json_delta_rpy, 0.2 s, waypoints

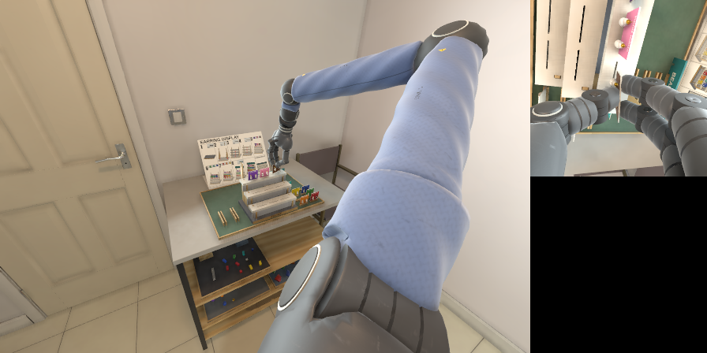R 469 -917 232, 25 -12 -96, 87 -41 28, 0, tips 0 -8 175, 15 9 177, -15 9 178. Base. Head -62 28. Camera 95 -90 654, 41 -77 -48, -88 -47 0

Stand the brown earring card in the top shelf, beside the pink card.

{"arm": {"position": {"x": 0.5, "y": -0.3, "z": -4.0}, "rotation": {"roll": 0.5, "pitch": 0.3, "yaw": -0.5}, "thumb": {"thumb_x": 0.0, "thumb_y": 24.8, "thumb_z": -13.9}, "index": {"index_x": 0.0, "index_y": -20.1, "index_z": -10.2}, "middle": {"middle_x": 0.0, "middle_y": -21.2, "middle_z": -10.4}}, "head": {"pan": 0.1, "tilt": 0.0}}
